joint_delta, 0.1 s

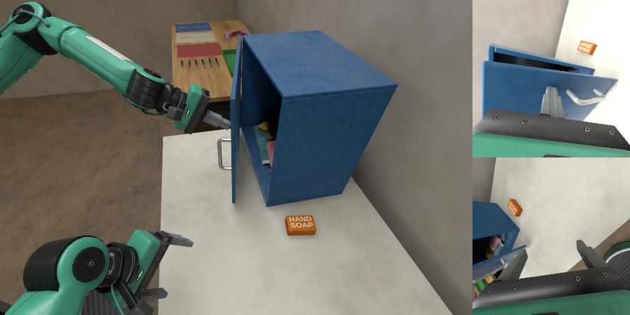R joints 98 70 -89 129 -107 75 123, 541 -299 237, 53 8 -85, -74 -45 -50, 96. L joints 118 13 -114 84 -117 41 -11, 778 -56 352, 79 -32 -52, -52 8 -85, 0. Torso joints 594. Base. Camera 567 -521 725, 33 63 -70, 89 -46 0

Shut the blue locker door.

L486459500430524505469500 B500500500
